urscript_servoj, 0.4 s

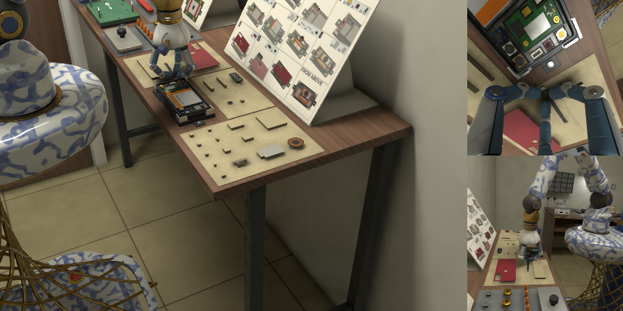R joints -19 37 3 118 -4 25 -91, 434 148 804, 0 0 -100, -44 90 -1, 16, tips 0 -16 132, 13 8 132, -14 8 132. Torso joints 526. Base. Camera 36 -980 1436, 36 72 -60, 89 -45 -2
servoj([-0.3403, 0.6452, 0.0456, 2.0602, -0.0777, 0.4345, -1.5822])
rq_move(227)
set_thumb([0.000, -0.016, 0.132])
set_index([0.013, 0.008, 0.132])
set_middle([-0.014, 0.008, 0.132])
set_torso([0.526])
set_base([0.000, 0.000, 0.0000])

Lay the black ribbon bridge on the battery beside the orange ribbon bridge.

servoj([-0.3441, 0.6497, 0.0426, 2.0577, -0.0749, 0.4320, -1.5728])
rq_move(241)
set_thumb([0.000, -0.012, 0.132])
set_index([0.010, 0.006, 0.132])
set_middle([-0.010, 0.006, 0.132])
set_base([0.000, 0.000, -0.0005])
